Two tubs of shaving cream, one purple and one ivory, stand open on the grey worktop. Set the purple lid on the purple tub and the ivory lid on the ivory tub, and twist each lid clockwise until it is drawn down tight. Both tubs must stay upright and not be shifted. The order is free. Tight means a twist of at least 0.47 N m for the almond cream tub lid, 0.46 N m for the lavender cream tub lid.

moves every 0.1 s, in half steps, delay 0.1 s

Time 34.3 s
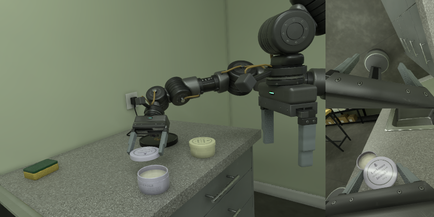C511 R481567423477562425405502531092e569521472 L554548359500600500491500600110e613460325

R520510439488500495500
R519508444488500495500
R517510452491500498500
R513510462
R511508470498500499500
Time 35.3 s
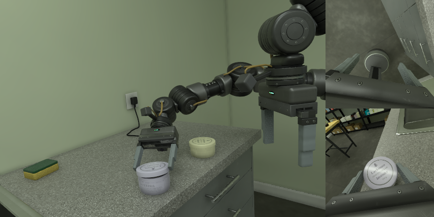C511 R486571404479556420405508531092e570522473 L554548359500600500491500600110e613460325

R501504496509498504500
R501504498514500505500
R500504500516500504500
R500506502514500505500
R500508502509500502500
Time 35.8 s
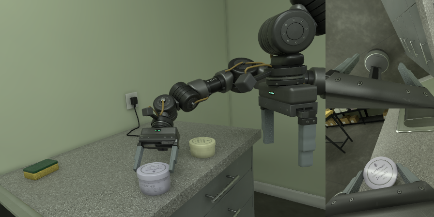C511 R487572404477563426405502531092e570518471 L554548359500600500491500600110e613460325

R499508502
R499506502
hold
R500504502
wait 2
R500510500
R498520500
R498526500500502500500
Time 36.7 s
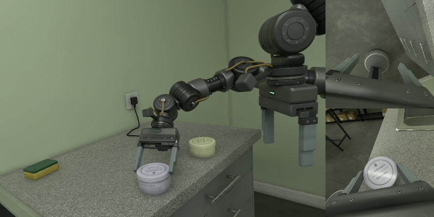C511 R487573404477564427405500531092e570518470 L554548359500600500491500600110e613460325

R498526500500506500500
R496528501502512500500
R496528501504520499500
R497530503504530499500
R495532503503536497500
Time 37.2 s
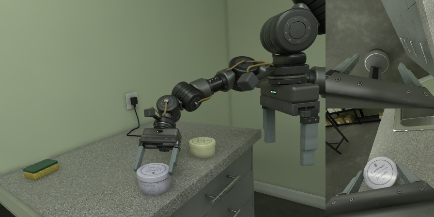C511 R486573404471563428408500538092e570517473 L555547359500600500491500600110e613460325

R495532503503538497500
R497532503505540497500
R497534503505540497500
R497534503505538495500
R497536503505538495500
